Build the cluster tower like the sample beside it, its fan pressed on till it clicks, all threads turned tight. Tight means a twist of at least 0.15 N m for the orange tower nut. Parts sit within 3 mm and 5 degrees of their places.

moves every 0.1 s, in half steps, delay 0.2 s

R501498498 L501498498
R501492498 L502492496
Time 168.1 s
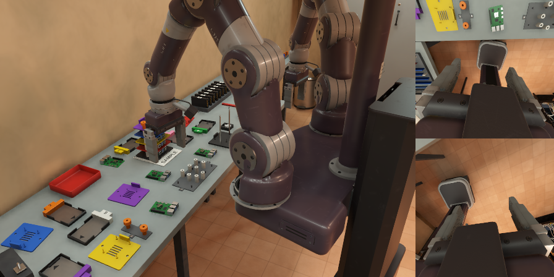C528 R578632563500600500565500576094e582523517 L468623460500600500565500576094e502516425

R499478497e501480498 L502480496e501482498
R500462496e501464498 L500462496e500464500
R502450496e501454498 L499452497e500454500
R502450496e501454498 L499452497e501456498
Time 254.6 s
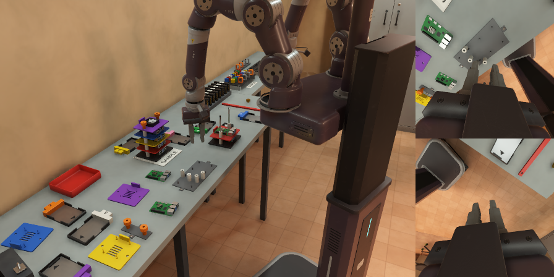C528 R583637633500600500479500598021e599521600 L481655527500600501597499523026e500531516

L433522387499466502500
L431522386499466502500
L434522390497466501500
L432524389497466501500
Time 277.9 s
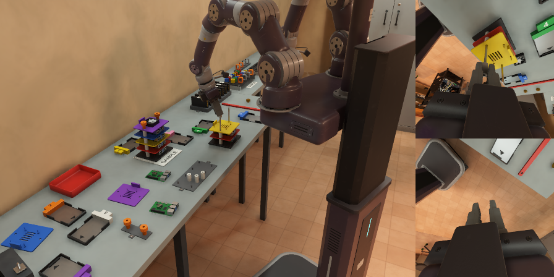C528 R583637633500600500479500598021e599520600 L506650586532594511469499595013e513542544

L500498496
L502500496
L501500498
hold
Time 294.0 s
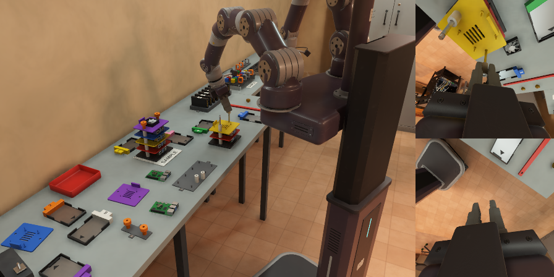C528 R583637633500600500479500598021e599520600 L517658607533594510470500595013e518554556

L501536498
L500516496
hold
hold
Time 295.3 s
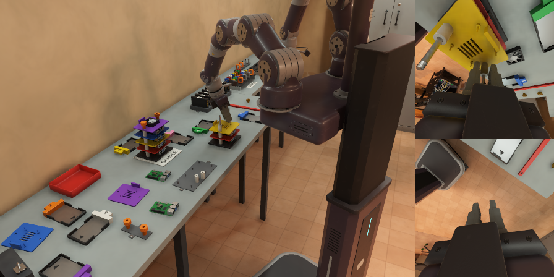C528 R583637633500600500479500598021e599521600 L517665607533594511470499595020e518559557

L498388490502504501500
L483406459504518505500
L469446422509534509500
L458486396510546510500
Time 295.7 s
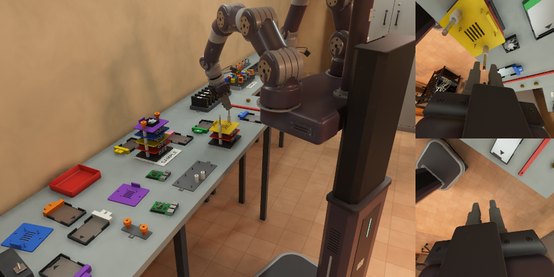C528 R583637633500600500479500598021e599520600 L516646606532594512472497596020e519542552

L453514384511554513500
L452528382511556513500
Re498500504 L450530381510556515500e475496446
L450530381509556514500
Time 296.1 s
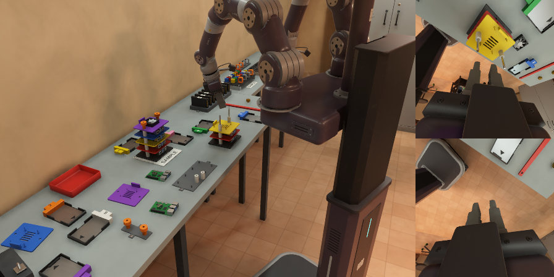C528 R583637633500600500479500598021e599521600 L508644585527596510505488599020e515535541

L453530380509556514500
L453530380509556514500
L453530380507556513500
L451530379507558513500
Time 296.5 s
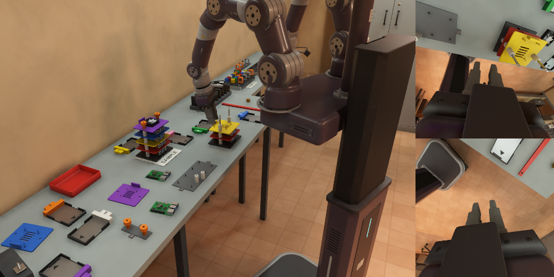C528 R583637633500600500479500598021e599520601 L498651561522597508543483588020e509535529

L452532382507558513500
L452532382504556514500
L454530382502556513500
L451530383502558513500
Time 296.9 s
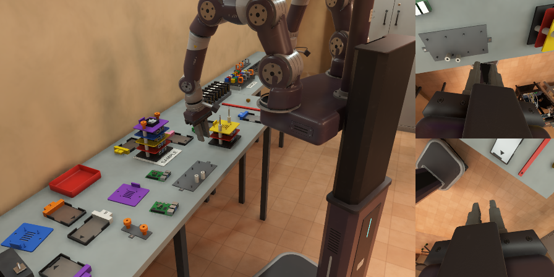C528 R583637633500600500479500598021e599520601 L488658537516598507576483563020e503538516

L451530383502558513500
L451530383501558512500
L453530384501556512500
L453530384498556512500
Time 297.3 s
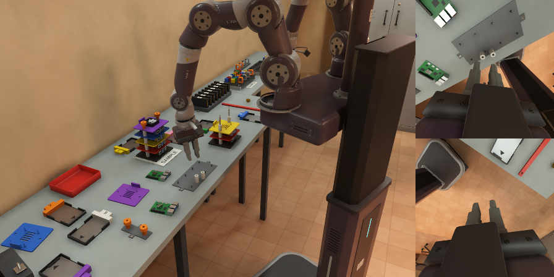C528 R583637633500600500479500598021e599520601 L478664512510599505596489527020e497543502

L454532382498556512500
L455532392497554510500
L463532408497546510500
L475536437496530507500
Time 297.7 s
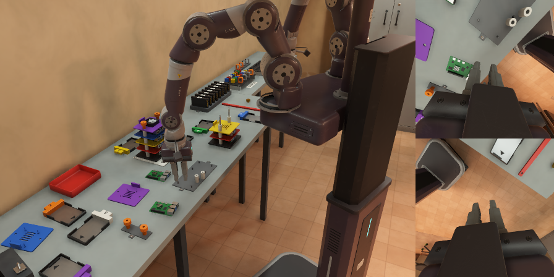C528 R583637633500600500479500598021e599520601 L468670489504600502599497488020e492550487

L488538467497516505500
L498526487
L500510496
hold
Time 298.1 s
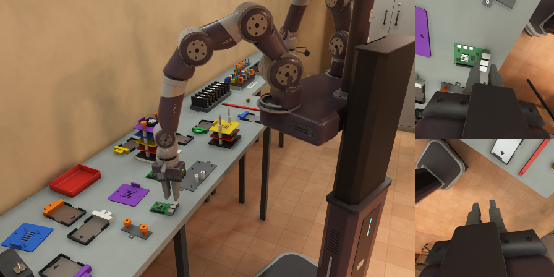C528 R582637632500600500479500598021e599520601 L464678478500600501595500469020e490557481

hold
hold
hold
L504498500
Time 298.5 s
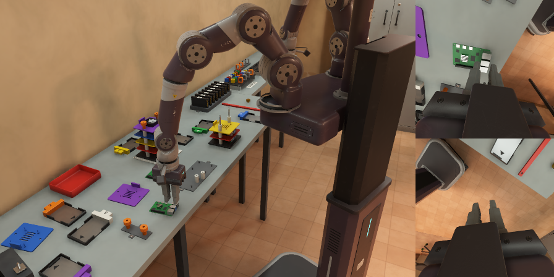C528 R583637633500600500479500598021e599520601 L463679477500600500595500469020e490557481

hold
hold
hold
L501520498500502500507
L502540496
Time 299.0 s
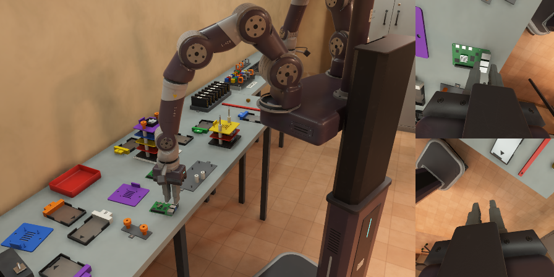C528 R583637633500600500479500598021e599520601 L464679478500600500595500469020e490557481

L502544496
L501534498500500500500
L500518500
hold
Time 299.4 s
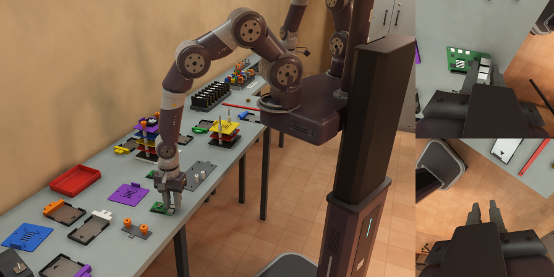C528 R582637633500600500479500598021e599520601 L464687477500600500595500468027e488564481

hold
hold
L503498499500500500473
hold
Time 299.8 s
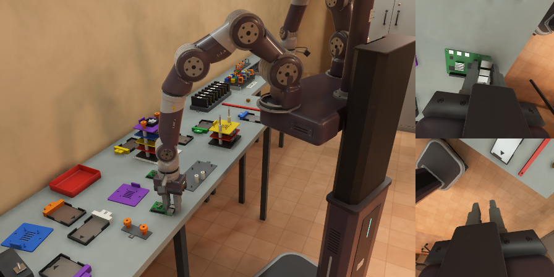C528 R583637633500600500479500598021e599520601 L463688477500600500595500468027e487565481

hold
hold
L503492499
L503468499
L504438502
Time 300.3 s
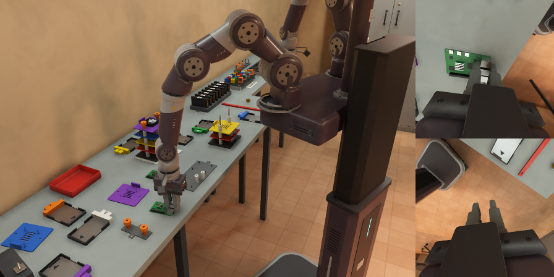C528 R582637633500600500479500598021e599520601 L464687477500600500595500468018e487565481

L512414520
L525408543500502500500
L539426571
L551452595501504498500
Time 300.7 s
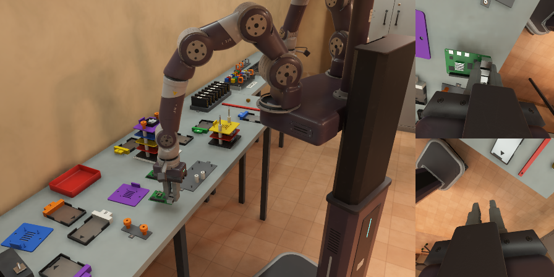C528 R582637632500600500479500598021e599520601 L465672481499600500595501468018e492550484

L559468606501506498500e536466573
L558472608e541470572
L558472608501504498500e546472570
Re501500498 L559472606503504499500e542474570
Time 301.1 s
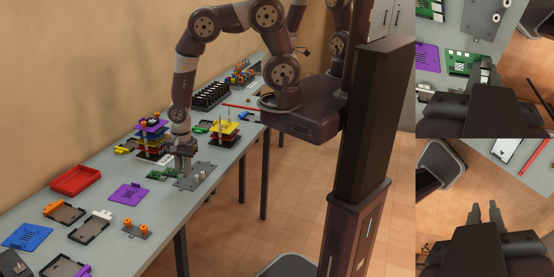C528 R583637633500600500479500598021e599520601 L476664502499600499594500465018e500541499

L561472607503504499500e546474567
L556472607503504499500
L556472607502504496500
L556472607502504496500
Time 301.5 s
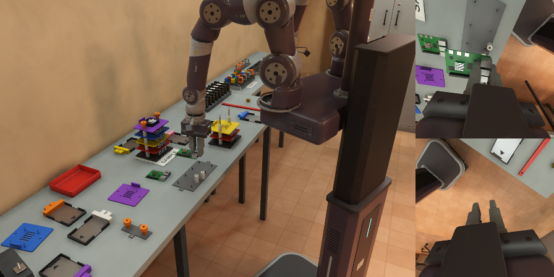C528 R583637633500600500479500598021e599520601 L487658525499600499593501463018e509536513

L558472608501506498500
L557470610
L555470609503504499500
L556472607504504497500
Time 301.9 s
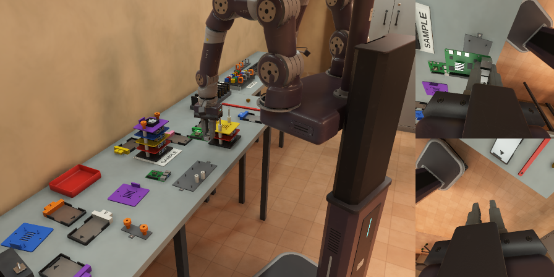C528 R583637633500600500479500598021e599520601 L498652548499600499592500460018e519533525

L558472608501506498500
L557472610501504498500
L555472609503504499500
L554474606503504499500
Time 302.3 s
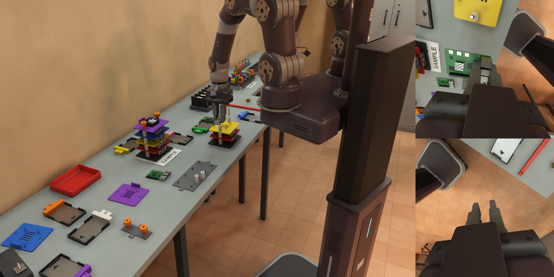C528 R583637633500600500479500598021e599520601 L509647570499600499590500457018e527532535

L550486597501504498500
L544502583501504498500
L527524551
L511536522
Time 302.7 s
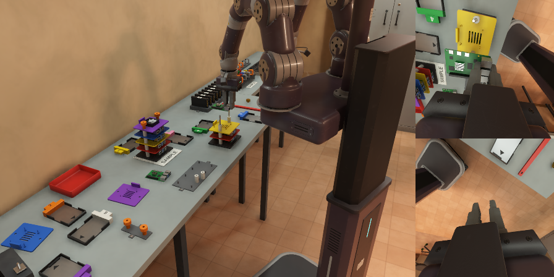C528 R583637633500600500479500598021e599520601 L519644590500600499589500454018e533536545

L503528504
hold
hold
hold
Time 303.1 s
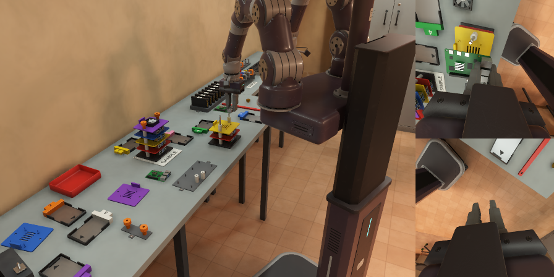C528 R583637633500600500479500598021e599520601 L520649594500600500589500454018e533541548

hold
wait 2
L498498495
hold
hold
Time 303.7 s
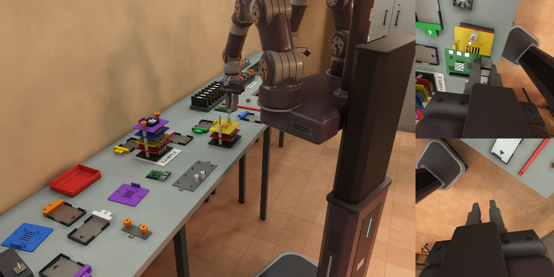C528 R583637633500600500479500598021e599520601 L520649594500600500589500454018e533541548

hold
L499540497
L500578496499500502500
L500578496
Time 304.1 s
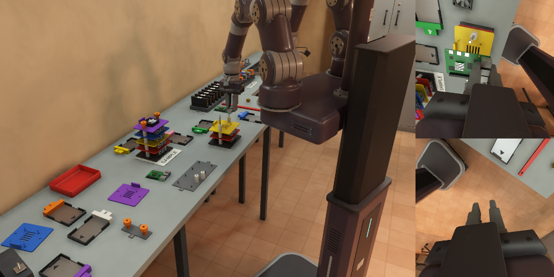C528 R583637633500600500479500598021e599520601 L520650593500600500589500454018e533543549

L501550498
L501524498
hold
L500498496
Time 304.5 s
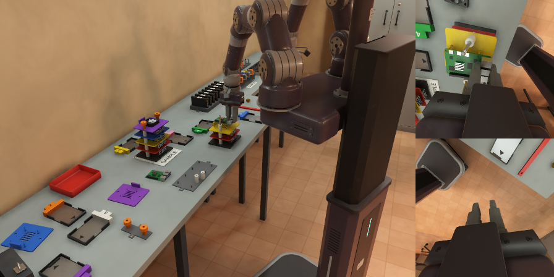C528 R583638633500600500479500598021e599520601 L520664593499600499589500454018e532552553

hold
hold
L498500499503498499500
L499502497504498500500
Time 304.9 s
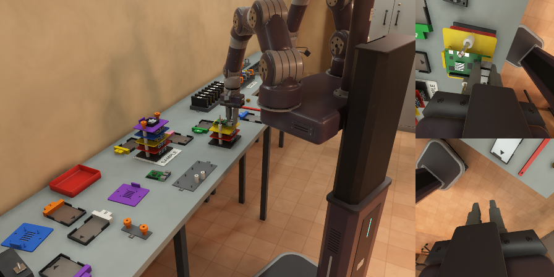C528 R583637633500600500479500598021e599520601 L520664593499600499589500454018e532552553

L499504497
L500506496
L499510497
L499510497
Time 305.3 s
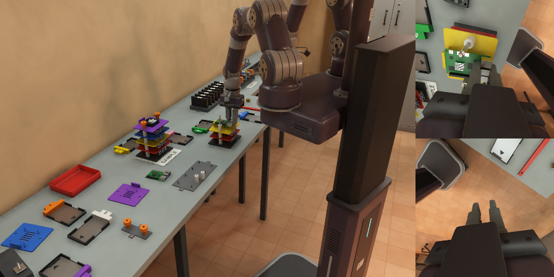C528 R583637633500600500479500598021e599520601 L520665593499600501589501455018e532552553

L501510498
L501510498
hold
L500498496
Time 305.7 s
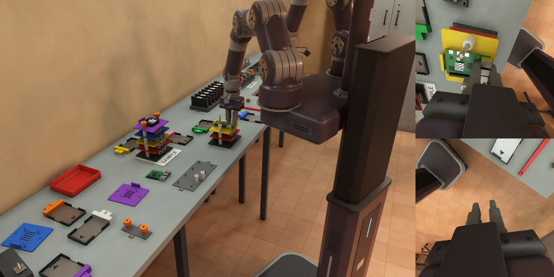C528 R583637633500600500479500598021e599520601 L520668593499600501589501455018e532554553

hold
hold
hold
hold
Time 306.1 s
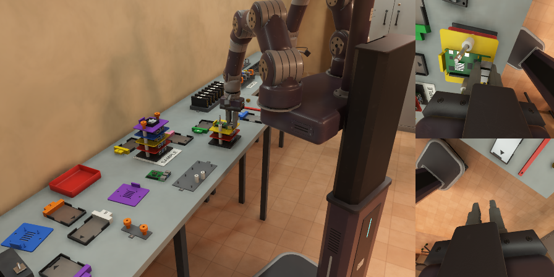C528 R583637633500600500479500598021e599520601 L520668593499600501589501455018e531554553

hold
L499498497500500500510
L499498497500500500508
hold
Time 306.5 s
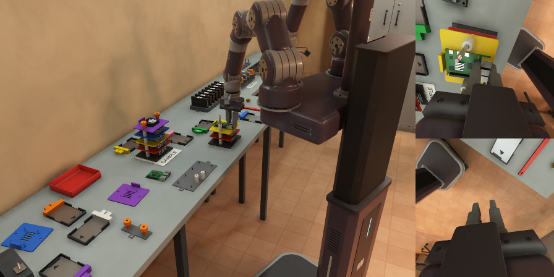C528 R583637633500600500479500598021e599520601 L520668593499600501589501455018e531554553

hold
L501496498
L501472498
L499442497
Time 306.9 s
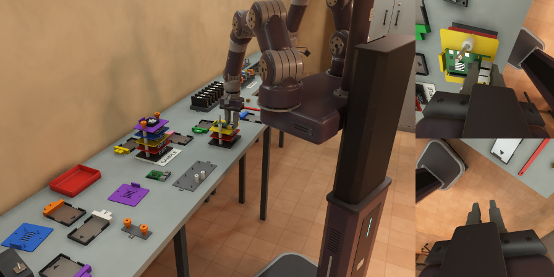C528 R583637633500600500479500598021e599520601 L520668593499600501589501455026e531554553

L499406497
L497384494
L473398474500486500500
L441430446499470497500
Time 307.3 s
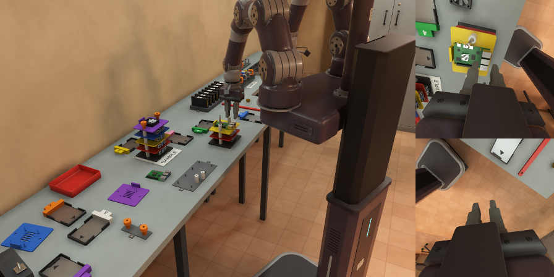C528 R583637633500600500479500598021e599520601 L520651593499600501589502455026e533541548

L415470425499460497500
L404496417498454499500
L399510412498450499500
L402512411498450499500
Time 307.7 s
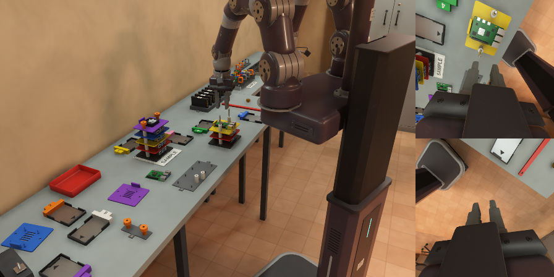C528 R583637633500600500479500598021e599520601 L504642580500600502598501479026e525532538

L400510411499450502500
L401512409499450502500
L401512409497450501500
L400512411497450501500
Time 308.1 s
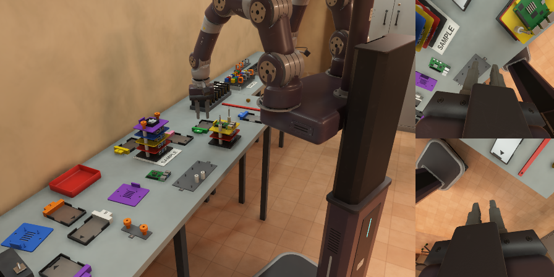C528 R583637633500600500479500598021e599520601 L484645562500600502599500514026e513533529

L399512412497450501500
L399514412499450502500
L399514412499450502500
L399512412499450502500
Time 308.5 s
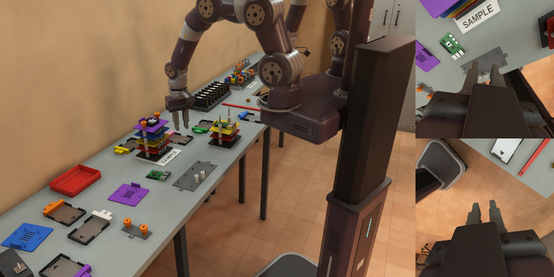C528 R583637633500600500479500598021e599520601 L464648543501600501588499547026e501536520

L400512411497450501500
L400512411497450501500
L399512412499448502500
L401514413499448502500
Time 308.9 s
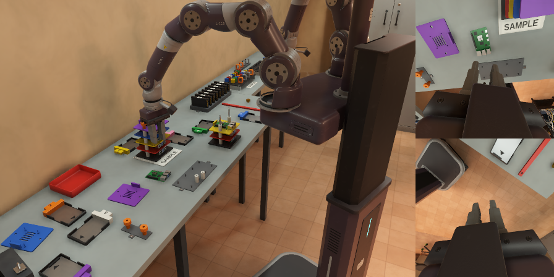C528 R583637633500600500479500598021e599520601 L443650525501600501566499575026e489543510

L407512419499454502500
L415510425497458501500
L433508439498466504500
L452506454498474504500
